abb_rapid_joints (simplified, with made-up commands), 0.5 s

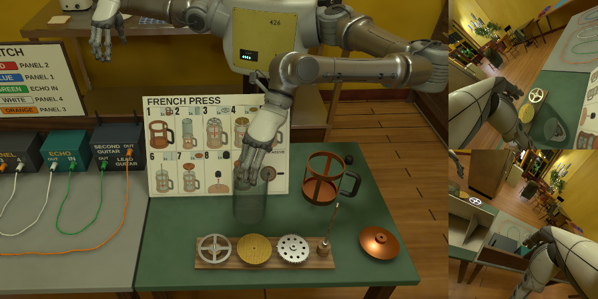R joints -9 89 50 123 -86 94 -150, 382 -412 325, 0 0 -100, 100 0 0, 104, tips 9 -10 133, 25 112 135, 7 113 135, -11 113 131. L joints 84 57 -65 102 -110 73 -128, 634 99 211, 0 0 -100, -97 25 0, 104, tips 9 10 133, 25 -112 135, 7 -112 136, -11 -113 131. Torso joints 666. Base. Camera 1242 217 803, -71 -23 -67, -30 95 -2
T_ROB_R: MoveAbsJ [-8.6,88.9,50.5,122.9,-86.3,93.9,-149.6], v10, fine, tool0;
T_ROB_R: g_MoveTo 103.7;
T_ROB_R: Set_thumb [8.8,-10.0,133.1];
T_ROB_R: Set_index [24.9,112.2,134.9];
T_ROB_R: Set_middle [6.5,112.7,135.3];
T_ROB_R: Set_ring [-11.4,113.1,131.3];
T_ROB_L: MoveAbsJ [84.4,56.8,-64.6,101.8,-110.0,72.5,-128.5], v10, fine, tool0;
T_ROB_L: g_MoveTo 103.7;
T_ROB_L: Set_thumb [8.7,10.2,133.0];
T_ROB_L: Set_index [24.6,-111.9,135.0];
T_ROB_L: Set_middle [6.6,-112.3,135.6];
T_ROB_L: Set_ring [-11.4,-113.3,131.4];
Set_torso [666.3];
Set_base [0.0,0.0,0.0];

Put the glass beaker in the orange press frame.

T_ROB_L: MoveAbsJ [85.4,54.6,-64.9,101.8,-110.8,73.6,-126.4], v40, fine, tool0;
T_ROB_L: Set_thumb [8.6,11.1,132.7];
T_ROB_L: Set_index [25.3,-112.2,134.7];
T_ROB_L: Set_middle [6.5,-112.5,135.6];
T_ROB_L: Set_ring [-11.3,-113.5,131.3];
Set_base [0.0,-0.1,0.0];
